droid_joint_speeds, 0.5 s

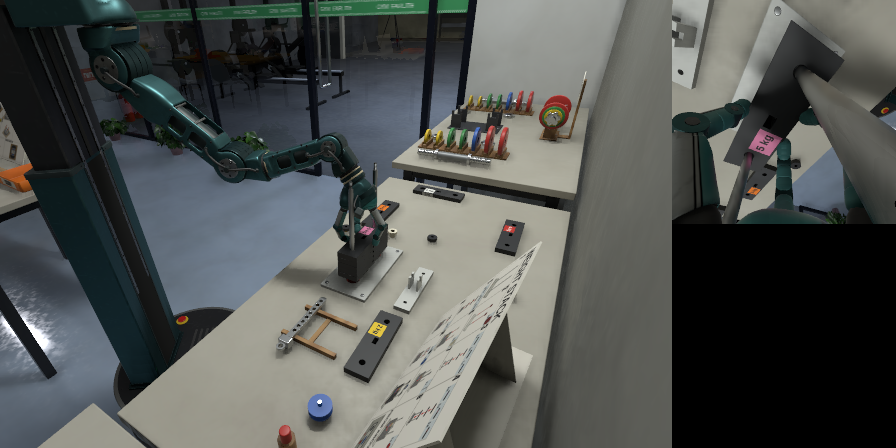R joints 17 41 67 -13 -71 -160, 621 -187 104, -2 1 -100, -80 60 2, 54, tips 0 -50 152, 25 14 149, -24 14 150. Torso joints 630. Base. Camera 512 -1009 636, 6 86 -51, 99 -9 -4

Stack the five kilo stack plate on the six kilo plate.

[0.00, 0.01, -0.02, 0.00, 0.01, 0.00, 0.41, 0.000, -0.130, 0.019, 0.023, 0.055, 0.007, -0.048, 0.060, 0.020, 0.000, 0.000, 0.000, 0.000]
